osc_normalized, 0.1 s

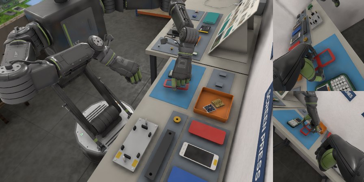R 401 -2 93, 16 8 -98, 89 43 18, 0, tips 21 44 81, 17 48 124, 6 44 75, -10 40 66, -23 39 60. L 519 143 21, 1 0 -100, -33 94 -1, 26, tips 17 -18 108, 16 -76 108, 6 -44 65, -9 -41 58, -21 -41 52. Base. Camera 822 -403 655, -49 47 -73, 76 65 -9

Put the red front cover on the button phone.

[0.000, 0.000, 0.000, 0.000, 0.000, 0.000, 1.00, 0.000, 0.000, 0.000, 0.000, 0.000, 0.000, 0.000, 0.000, 0.000, 0.000, 0.000, 0.000, 0.000, 0.000, 0.000, 0.000, 0.003, 0.006, 0.000, 0.000, 0.000, 0.76, 0.000, 0.000, 0.000, 0.000, 0.000, 0.000, 0.000, -0.007, -0.009, 0.000, 0.000, 0.000, 0.000, 0.000, 0.000, 0.000, 0.000, 0.000]
